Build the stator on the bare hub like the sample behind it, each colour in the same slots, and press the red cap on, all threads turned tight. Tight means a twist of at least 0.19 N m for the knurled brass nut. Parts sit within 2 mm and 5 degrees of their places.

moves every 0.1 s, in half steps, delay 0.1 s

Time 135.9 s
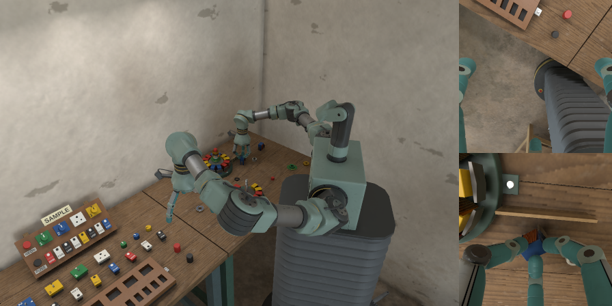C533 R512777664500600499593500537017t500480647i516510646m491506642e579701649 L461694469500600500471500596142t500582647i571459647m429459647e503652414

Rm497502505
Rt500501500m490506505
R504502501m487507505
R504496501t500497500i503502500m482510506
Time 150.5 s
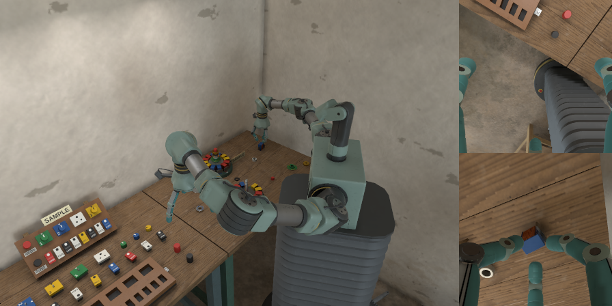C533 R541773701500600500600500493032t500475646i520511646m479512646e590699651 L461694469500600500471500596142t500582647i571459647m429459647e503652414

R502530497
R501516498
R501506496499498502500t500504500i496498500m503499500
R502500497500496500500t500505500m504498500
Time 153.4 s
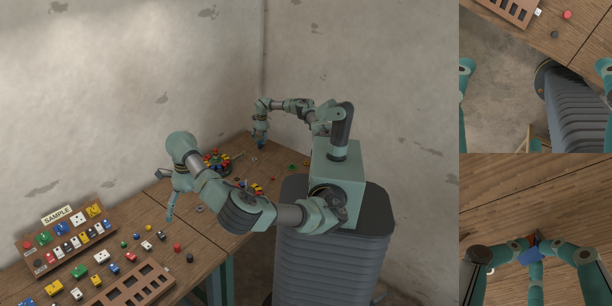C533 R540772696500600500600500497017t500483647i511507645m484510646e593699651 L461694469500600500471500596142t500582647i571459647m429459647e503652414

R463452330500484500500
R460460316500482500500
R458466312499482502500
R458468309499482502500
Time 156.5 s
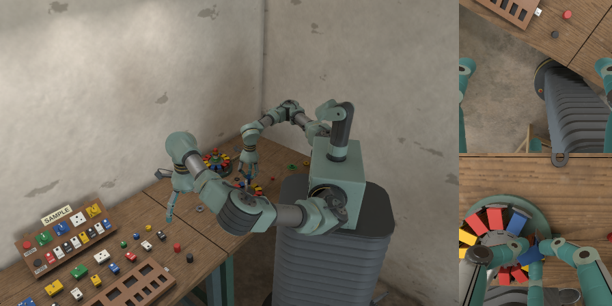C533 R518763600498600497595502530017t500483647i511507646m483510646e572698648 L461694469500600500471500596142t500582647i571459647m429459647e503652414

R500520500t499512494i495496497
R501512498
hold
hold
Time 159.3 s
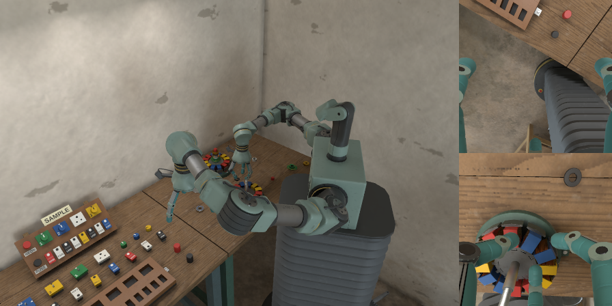C533 R506763602498600497595503530045t500469647i526515646m473515647e566699645 L461694469500600500471500596142t500582647i571459647m429459647e503652414

R328522523
R329526522503500500500
R336528522504500501500
R350528520
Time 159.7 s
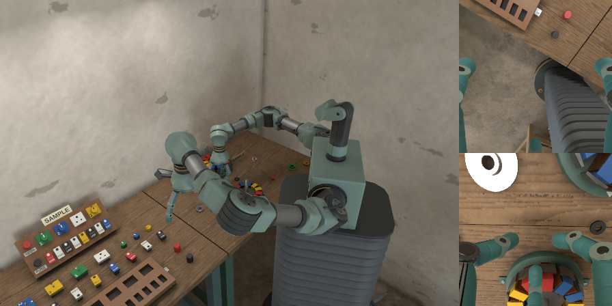C533 R479767605500600498595501530046t500469647i527515646m473516647e547700636 L461694469500600500471500596142t500582647i571459647m429459647e503652414

R366528519
R390528517504500501500
R412528514
R441526508
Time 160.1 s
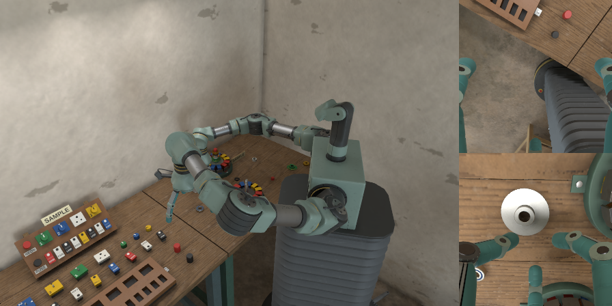C533 R458771608501600499595500530046t500469647i527515646m473516647e530702621 L461694469500600500471500596142t500582647i571459647m429459647e503652414

R466524505
R486516502
hold
hold
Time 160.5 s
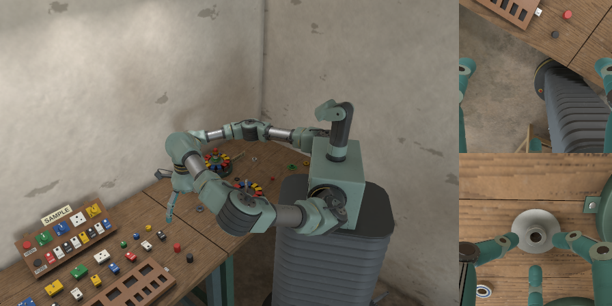C533 R452775609500600500595500530046t500469647i527515646m473516647e523704611 L461694469500600500471500596142t500582647i571459647m429459647e503652414

hold
hold
R504508498t500503500i498499501m503498500
R504520498500502500500t500504499i497498499m504498499
R506536499t500502500i498499500m502499500
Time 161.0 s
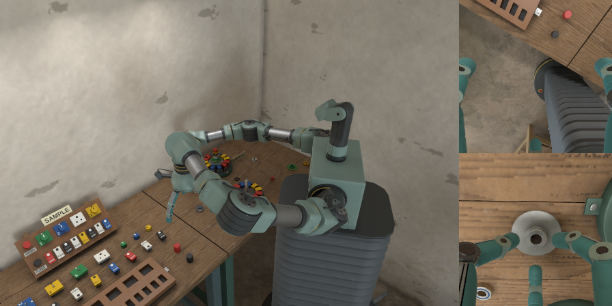C533 R452776609500600500595500530043t500471647i526515647m474515647e522705611 L461694469500600500471500596142t500582647i571459647m429459647e503652414

R504544501
R504540501
R504530501t500504500i497499500m503498500
R504516498t500505500i496498500m504497500
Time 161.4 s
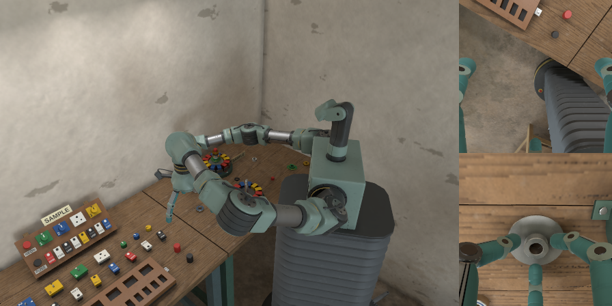C533 R452782609500600500596500530040t500472647i525514646m476514647e522708609 L461694469500600500471500596142t500582647i571459647m429459647e503652414

R503506500499498502500t500505500m504497500
Rt500505500i496498500m504498500
R504498498500498500500t500505500i496498500m505498500
R506498499t500505500i496498500m500500499
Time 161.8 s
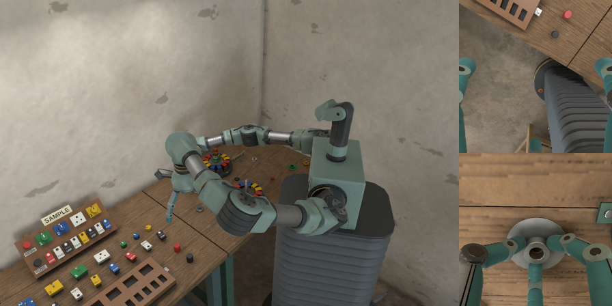C533 R452784609500600500595500530029t500479647i520512646m480512647e522710608 L461694469500600500471500596142t500582647i571459647m429459647e503652414

Rt500502499i498499499m503498498
Rt500506497i493496497m509495496
Rt500508496i491494495m512493495
Rm511494496
Rt500507497i491495496
Rm510495496
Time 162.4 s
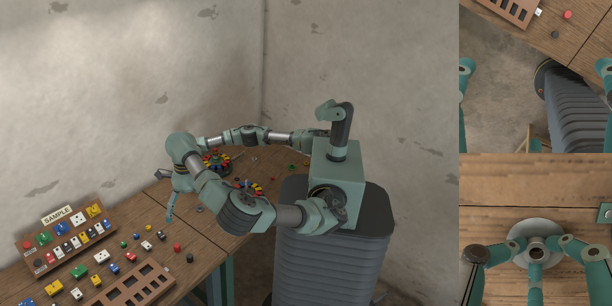C533 R452784609500600500595500531026t500481646i519511646m481511646e522710608 L461694469500600500471500596142t500582647i571459647m429459647e503652414

hold
hold
R506496499
hold
hold
R506496499
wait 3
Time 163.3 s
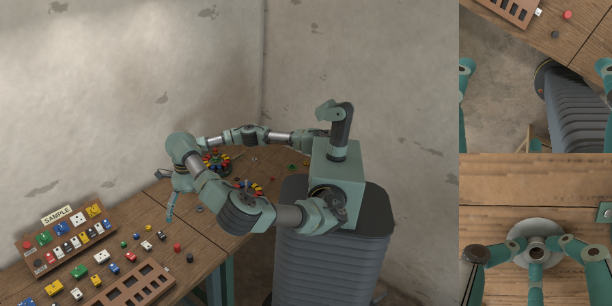C533 R452784609500600500595500531026t500481646i519511646m481511646e522710608 L461694469500600500471500596142t500582647i571459647m429459647e503652414

R507478498
R514458495
R532436487
R557420478
R586412465t500508496i489495495m510493495
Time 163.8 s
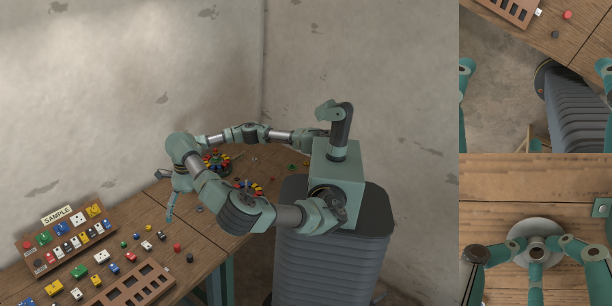C533 R453780609500600500595500530026t500481646i519511646m481511646e523707611 L461694469500600500471500596142t500582647i571459647m429459647e503652414

R612408454t500509496i488494495m512492495
R632408444t500510496i486493494m513492494
R647406437i487493494
R657406433m514492493
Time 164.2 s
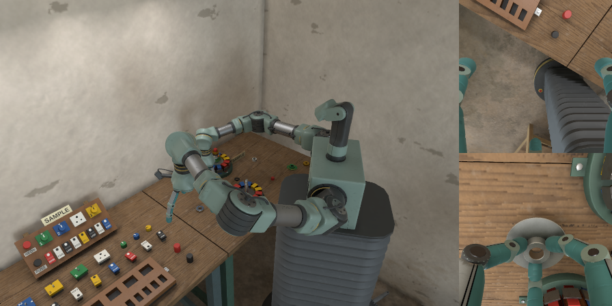C533 R467767603500600500595500530026t500481646i518511646m481511647e534699626 L461694469500600500471500596142t500582647i571459647m429459647e503651414

R664408431t500510495
R664414431
R655422433
R640436440
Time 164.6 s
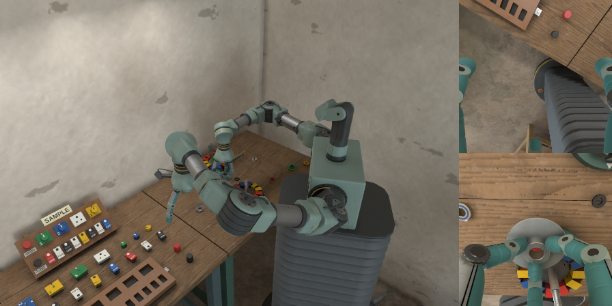C533 R491754593499600500595501530026t500481646i518511646m481510647e547692636 L461694469500600500471500596142t500582647i571459647m429459647e503652414

R618458449
R593478459
R560502473
R535514484
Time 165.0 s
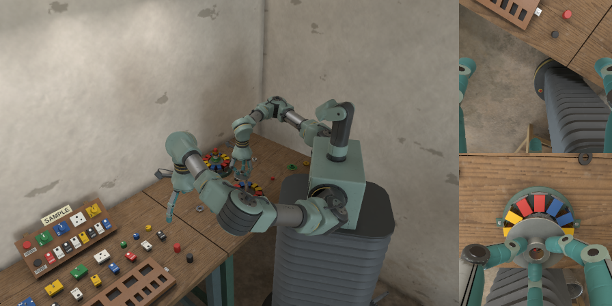C533 R511746584499600500595501530026t500481646i518511646m481510647e554689640 L461694469500600500471500596142t500582647i571459647m429459647e503652414

hold
R507508498
hold
hold
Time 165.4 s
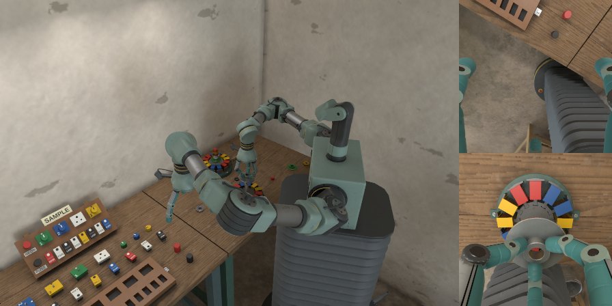C533 R515748583500600500595500531026t500481646i518511646m481510647e554691640 L461694469500600500471500596142t500582647i571459647m429459647e503652414

hold
hold
Ri488492494m515493493
R501496498
R498498499
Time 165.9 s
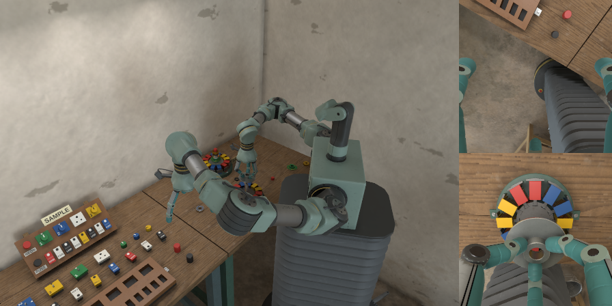C533 R515749583500600500595500531026t500481646i518511646m481511647e554691640 L461694469500600500471500596142t500582647i571459647m429459647e503652414

hold
hold
hold
R501504498
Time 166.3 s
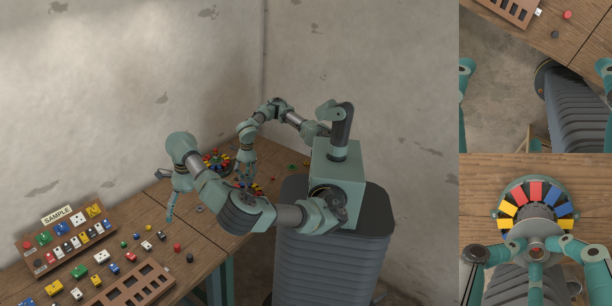C533 R514749583500600500595500530026t500481646i519511646m481511646e554691640 L461694469500600500471500596142t500582647i571459647m429459647e503652414

R500514497
R500528497
R501538498
R501542498t500509496i487493493m514492493
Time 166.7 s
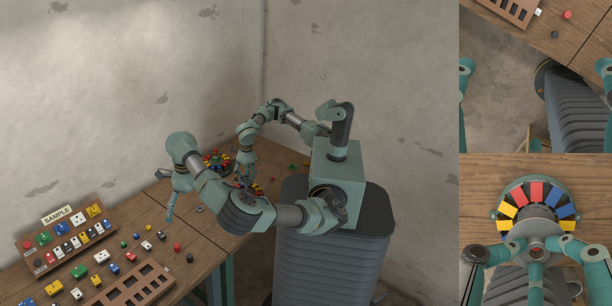C533 R514752583500600500595500530026t500481646i519511646m481511646e554692640 L461694469500600500471500596142t500582647i571459647m429459647e503652414

R501542498
R503534500
R503524500
R503512500
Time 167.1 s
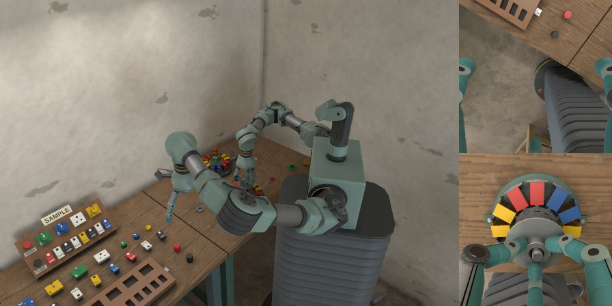C533 R514758582500600500595500531026t500481646i519511646m481511646e554696640 L461694469500600500471500596142t500582647i571459647m429459647e503652414

hold
hold
hold
R501506498
R501518498
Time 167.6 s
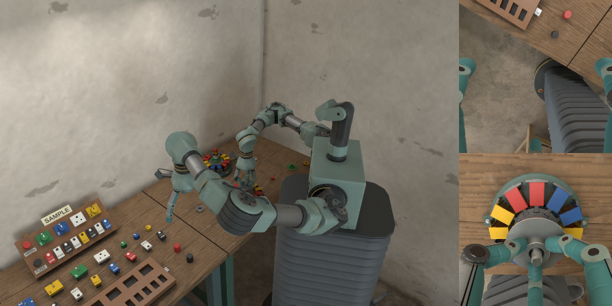C533 R514760583500600500595500531026t500481646i518511646m481511646e554697640 L461694469500600500471500596142t500582647i571459647m429459647e503652414

R501532498
R501542498
R501546498
R501546498
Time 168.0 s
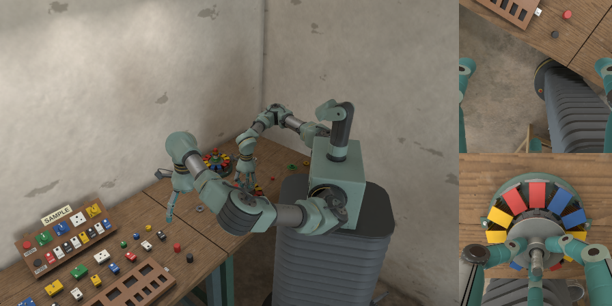C533 R514764583500600500595500530026t500481646i519511646m481511646e554700640 L461694469500600500471500596142t500582647i571459647m429459647e503652414

R501540498
R503528500
R501516498
hold
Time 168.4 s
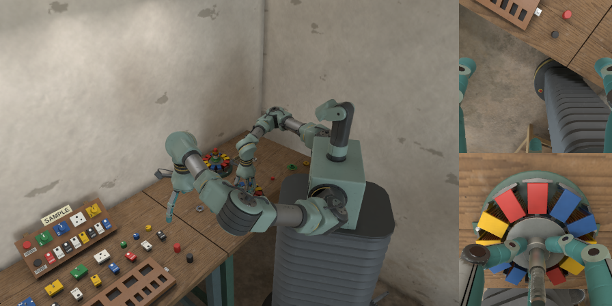C533 R514771582500600500595500531026t500481646i519511646m481511646e554704640 L461694469500600500471500596142t500582647i571459647m429459647e503652414

hold
hold
hold
Rt500505498i493497497m507496497
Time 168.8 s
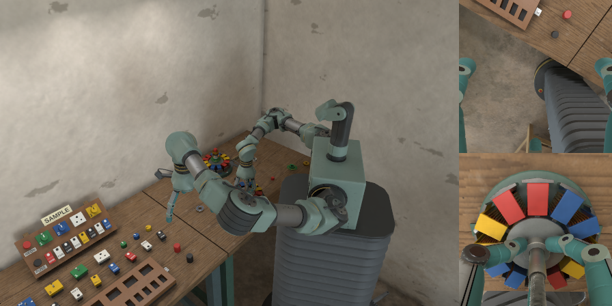C533 R514772582500600500595500530026t500481646i519511646m481511646e554704640 L461694469500600500471500596142t500582647i571459647m429459647e503652414

R501494498t500499500i499500500m501500500
R503492500t500498500i501501500m499501500
R503486500t500499500i500499500
R503476500t500499500i501500500m499500500
R503460500t500498500i502501500m498501500
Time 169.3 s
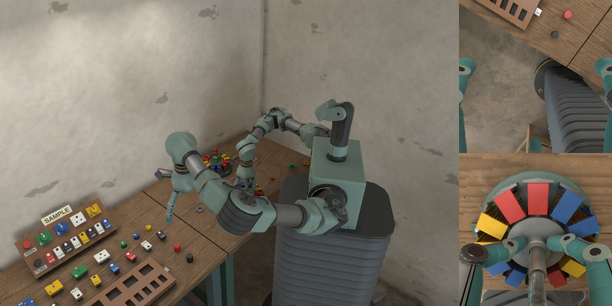C533 R514771582500600500595500531030t500479646i520512646m480512647e554704640 L461694469500600500471500596142t500582647i571459647m429459647e503652414

R504430501t500488500i510506500m490505500
R510402507t500479500i517510500m484509500
R532390531t500478500i518511500m482510500
R558398559t500485500i512507500
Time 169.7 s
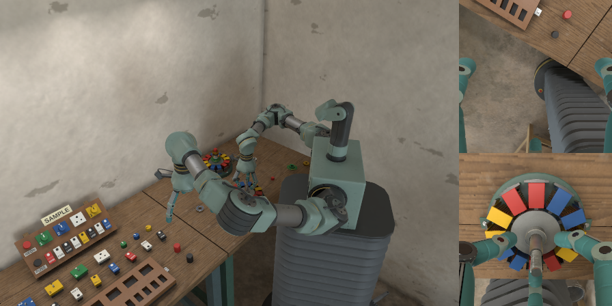C533 R514761583500600500595500531058t500463647i532519647m468518647e554699640 L461694469500600500471500596142t500582647i571459647m429459647e503652414

R585438586
R599484601500500500500i503501500m497502500
R597522600
R587544587
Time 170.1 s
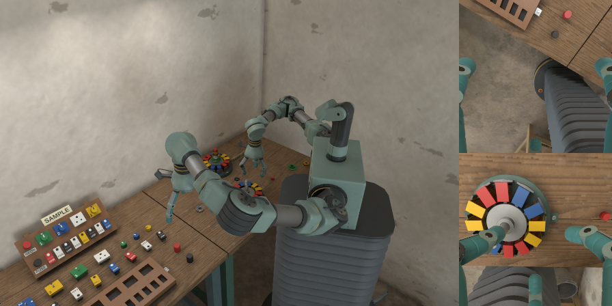C533 R526752595500600500595500530079t500452646i541524647m459524647e570693647 L461694469500600500471500596142t500582647i571459647m429459647e503652414

R565556566
R545558544
R526552525
R514540511
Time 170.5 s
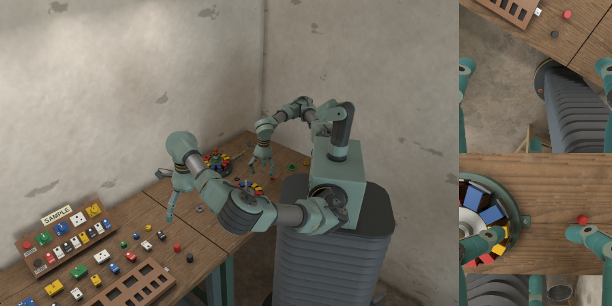C533 R536760606500600500595500531080t500452646i541524647m459524647e589695651 L461694469500600500471500596142t500582647i571459647m429459647e503652414

R508524503
hold
hold
hold
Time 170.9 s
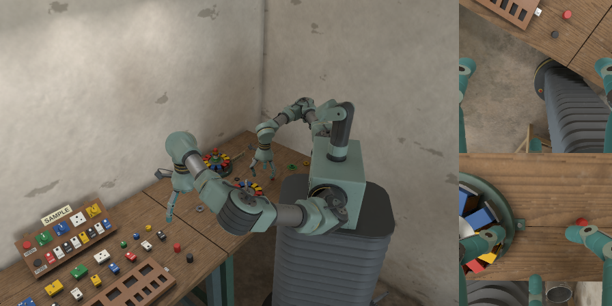C533 R537764607500600500595500530080t500452646i541524647m459524647e591697651 L461694469500600500471500596142t500582647i571459647m429459647e503652414

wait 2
Rt500495502i504503502m495503501
Rt500484503i514508503m486508502
Rt500474501i523513501m477513501
Rt500476499i523513498m477514498
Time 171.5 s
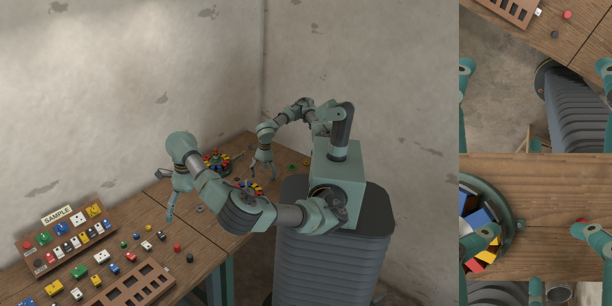C533 R537764607500600500595500530102t500441649i551529649m449529649e591697651 L461694469500600500471500596142t500582647i571459647m429459647e503652414

Rt500483497i516509497m484509497
hold
Rt500496499
hold
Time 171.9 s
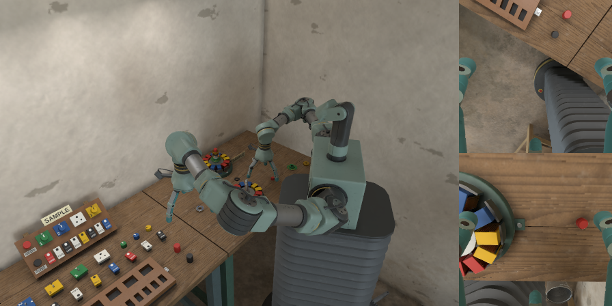C533 R537764607500600500595500531142t500419647i570540647m430540646e591697651 L461694469500600500471500596142t500582647i571459647m429459647e503652414

hold
R513500510t500506500i496498500m504498500
R528504526t500513500i490494500m511494500
R556512552t500512500i490494500m511494500
R581518578t500509500i491495500m510494500
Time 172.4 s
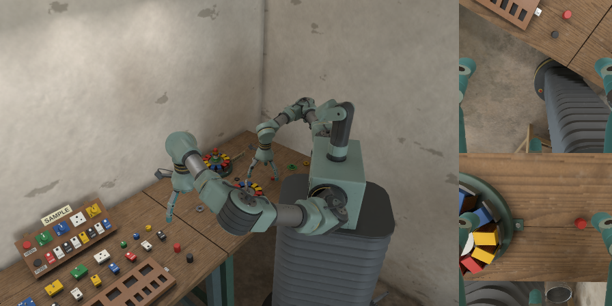C533 R538765608500600500595500531135t500425647i566538647m435538647e593697651 L461694469500600500471500596142t500582647i571459647m429459647e503652414

R608526603t500506500i491495500m510494500
R624530618t500505500i490495500m510494500
R633534627t500505500i491495500m510494500e673478462
R633534627t500506500i491495500m510494500e658480453
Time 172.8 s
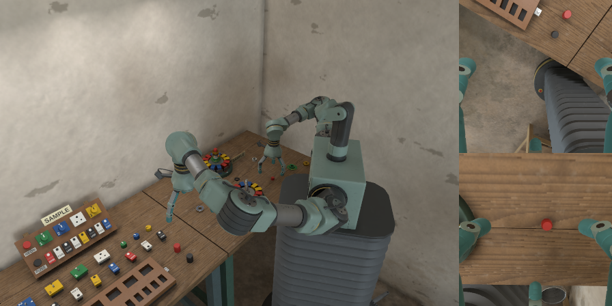C533 R551769622500600500595500530108t500435647i553531647m448530647e615695650 L461694469500600500471500596142t500582647i571459647m429459647e503652414

R624534618t500508500i490494500m510494500
R611532605t500508500i490494500m510494497
R594530588t500509500i490494496m510494493
R577528570t500509500i490494491m511494489
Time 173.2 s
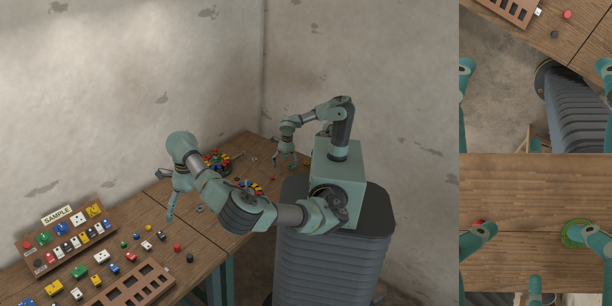C533 R570774641500600499595501530084t500444647i542524647m460523646e637692643 L461694469500600500471500596142t500582647i571459647m429459647e503652414

R553526550t500508499i489494486m509495489
R533524530t500511494i494497492m504498494
R518516513t500512490i497498495m502499497
Rt500512488i498499498
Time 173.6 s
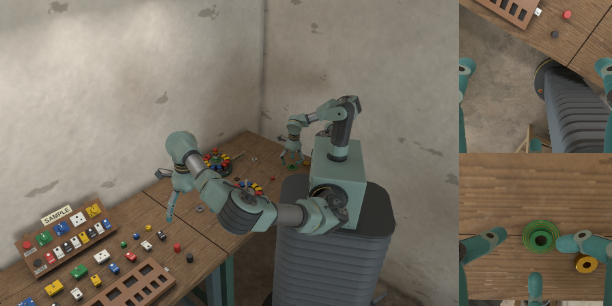C533 R580779650500600500595500530056t500456645i529517635m472516634e643690639 L461694469500600500471500596142t500582647i571459647m429459647e503652414

R503502500t500508496i497498498m503498498
Rt500502503i494496497m506497497
Rt500497503i500500499m500501500
Rt500501495i502501501m498501501
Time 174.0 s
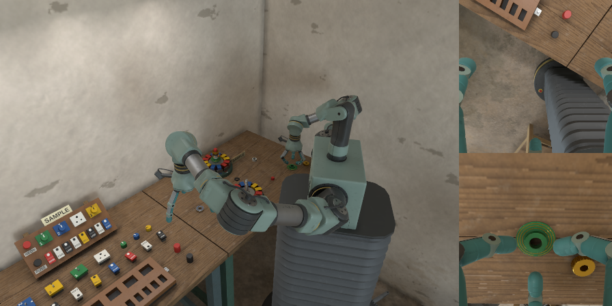C533 R581780651500600500595500530044t500468637i525514632m475514632e644691639 L461694469500600500471500596142t500582647i571459647m429459647e503652414

Rt500501496i499500500m500499500
Ri501501501m498500501
Rt500501498
R501496496
hold
Rm500501500
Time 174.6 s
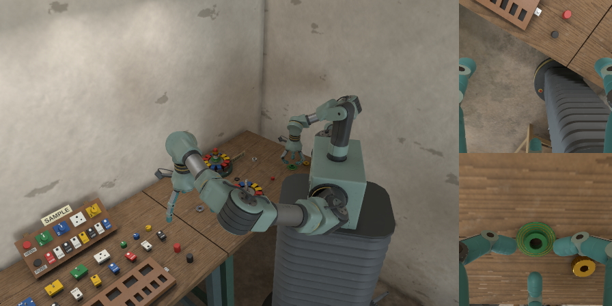C533 R581780651500600500595500530045t500469633i526515633m473515633e643691639 L461694469500600500471500596142t500582647i571459647m429459647e503652414

hold
R501496498
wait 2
R501508498t500499500i499499499m501499499
R504520498t500501500i496498498m504497498
R504534498t500502500i498499500m502498500
